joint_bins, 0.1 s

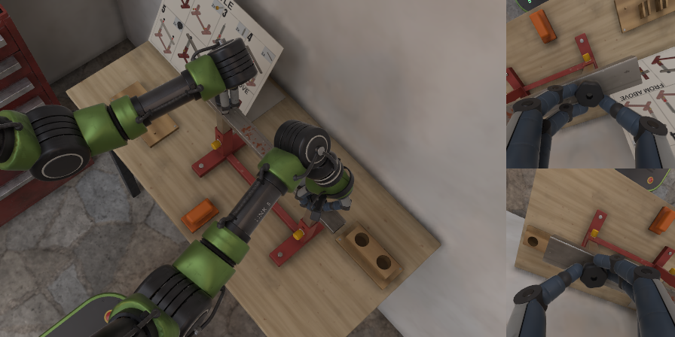R joints -12 32 69 -37 -87 -112, 677 -165 278, -2 1 -100, -51 86 1, 19, tips 0 -18 143, 12 12 144, -12 25 147. L joints -12 34 64 -38 -87 -107, 692 159 280, 1 0 -100, 46 89 0, 18, tips 0 18 143, 12 -24 147, -12 -10 143. Torso joints 837. Base. Camera 299 -334 1270, 30 29 -91, 76 -65 4

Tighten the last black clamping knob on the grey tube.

128 128 128 128 128 128 45 128 123 129 128 131 129 128 133 129 128 128 128 128 128 128 43 128 133 129 128 122 129 128 125 129 128 128 128 128
